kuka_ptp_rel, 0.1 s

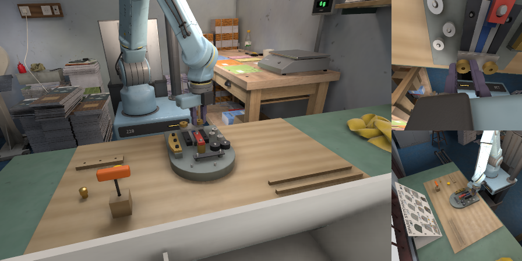R joints -14 26 19 126 -26 36 18, 406 198 76, 0 0 -100, 32 -95 0, 22. Torso joints 506. Camera 1021 46 349, -88 19 -44, 23 97 -4

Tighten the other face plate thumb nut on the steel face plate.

PTP_REL {A1 -2.44, A2 -0.04, A3 -3.27, A4 -0.42, A5 2.69, A6 -0.03, A7 9.03}
GRIP(0.4)
